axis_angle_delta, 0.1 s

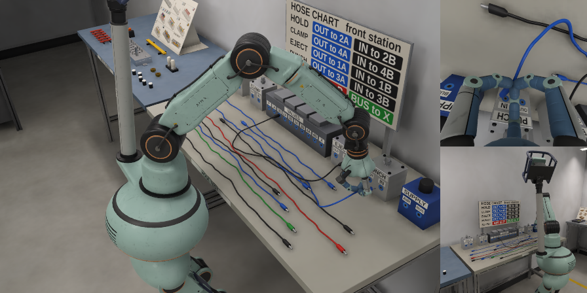R 458 -349 74, 15 -3 -99, 25 97 1, 0, tips 0 -10 134, 7 4 132, -4 4 133. Base. Camera -385 -1133 1004, 36 75 -56, 88 -48 -7

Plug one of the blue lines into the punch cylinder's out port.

position: 0.1 1.6 -0.5; rotation: 0.00 0.00 1.00 9.0; gripper: 0.8; thumb: 0.0 1.6 -1.3; index: -1.8 -1.1 -1.7; middle: 1.9 -1.3 -2.0
base: 0.0 0.0 0.0
